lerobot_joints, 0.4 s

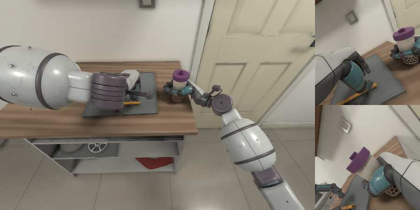R joints 65 19 -40 93 95 -39 31, 731 163 57, -35 93 -12, 94 35 -1, 0, tips 30 49 148, 30 67 150, 6 58 148. L joints 124 69 -106 142 23 -86 104, 623 267 87, 33 5 -94, -88 -35 -32, 24, tips 22 -36 153, 30 -80 154, 6 -81 155. Torso joints 375. Camera 230 28 485, 65 24 -72, 34 -94 0
{"right_j1.pos": 64.8, "right_j2.pos": 19.5, "right_j3.pos": -40.0, "right_j4.pos": 92.9, "right_j5.pos": 94.6, "right_j6.pos": -39.5, "right_j7.pos": 30.8, "right_grip.pos": 0, "right_thumb_x.pos": 30.2, "right_thumb_y.pos": 48.6, "right_thumb_z.pos": 148.0, "right_index_x.pos": 30.1, "right_index_y.pos": 67.4, "right_index_z.pos": 150.4, "right_middle_x.pos": 6.1, "right_middle_y.pos": 58.0, "right_middle_z.pos": 148.5, "left_j1.pos": 123.7, "left_j2.pos": 68.7, "left_j3.pos": -106.0, "left_j4.pos": 142.3, "left_j5.pos": 23.3, "left_j6.pos": -86.4, "left_j7.pos": 103.8, "left_grip.pos": 20, "left_thumb_x.pos": 21.7, "left_thumb_y.pos": -36.2, "left_thumb_z.pos": 152.8, "left_index_x.pos": 29.6, "left_index_y.pos": -79.7, "left_index_z.pos": 154.2, "left_middle_x.pos": 5.9, "left_middle_y.pos": -81.1, "left_middle_z.pos": 154.8, "t1.pos": 374.5}

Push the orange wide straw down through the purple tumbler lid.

{"right_j1.pos": 64.8, "right_j2.pos": 19.4, "right_j3.pos": -39.9, "right_j4.pos": 92.9, "right_j5.pos": 94.7, "right_j6.pos": -39.5, "right_j7.pos": 30.9, "right_grip.pos": 0, "right_thumb_x.pos": 33.8, "right_thumb_y.pos": 70.1, "right_thumb_z.pos": 139.8, "right_index_x.pos": 28.8, "right_index_y.pos": 52.4, "right_index_z.pos": 144.9, "right_middle_x.pos": 6.1, "right_middle_y.pos": 58.0, "right_middle_z.pos": 148.4, "left_j1.pos": 123.1, "left_j2.pos": 68.5, "left_j3.pos": -107.3, "left_j4.pos": 142.7, "left_j5.pos": 21.4, "left_j6.pos": -88.9, "left_j7.pos": 106.7, "left_grip.pos": 22, "left_thumb_x.pos": 21.7, "left_thumb_y.pos": -34.5, "left_thumb_z.pos": 152.8, "left_index_x.pos": 29.6, "left_index_y.pos": -80.9, "left_index_z.pos": 154.4, "left_middle_x.pos": 5.9, "left_middle_y.pos": -81.3, "left_middle_z.pos": 154.0, "t1.pos": 373.5}
